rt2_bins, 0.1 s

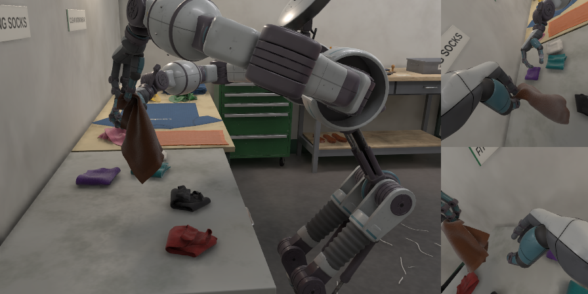R 718 -79 1050, -15 83 -53, 98 18 0, 39, tips 21 28 153, 30 88 155, 6 88 155. L 709 134 1180, 14 9 -99, -54 84 0, 3, tips 22 -46 152, 30 -70 154, 6 -70 153. Base. Camera 586 1332 1394, -12 -95 -30, -99 12 1

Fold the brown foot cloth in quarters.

0 128 128 128 128 128 128 170 128 128 128 128 128 128 128 128 128 128 128 129 131 122 120 255 128 128 128 128 128 128 128 128 128 128 128 128
